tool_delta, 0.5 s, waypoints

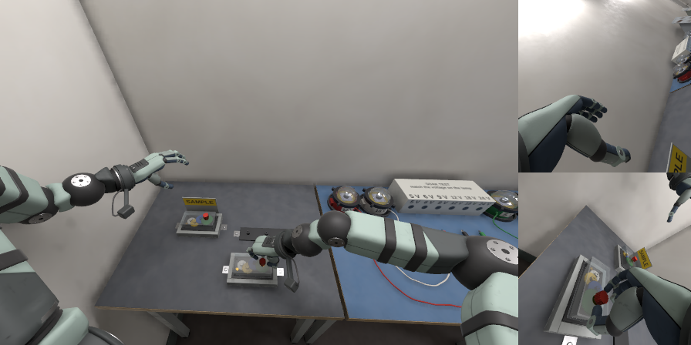R 11 568 252, -2 100 -1, -90 -1 44, 16, tips 14 19 91, 14 59 92, 5 37 61, -8 34 54. L -232 371 413, 43 77 47, -51 64 -58, 67, tips 12 1 104, 17 -79 105, 3 -79 105, -11 -79 102. Base. Camera 630, 0 66 75, 100 0 0

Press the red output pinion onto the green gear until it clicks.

R498499476496498502501t500499500i500500500m500500501r500500500 L500500500500500500499t500500500i500500500m500500500r500500500 B500500500
